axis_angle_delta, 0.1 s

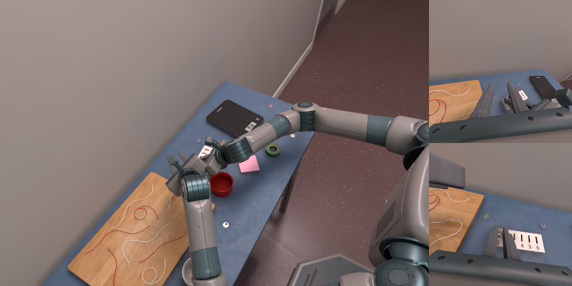R 776 21 41, 69 7 -72, 11 -99 0, 13. L 778 110 166, 66 -51 -55, -29 -85 44, 38. Base. Camera 308 614 1049, 35 -55 -76, -86 -51 -2

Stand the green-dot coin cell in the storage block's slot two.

right position: 0.1 0.1 1.6; rotation: 0.10 -0.04 0.99 6.0
left position: 0.0 0.0 0.0
base: 0.0 0.0 0.0
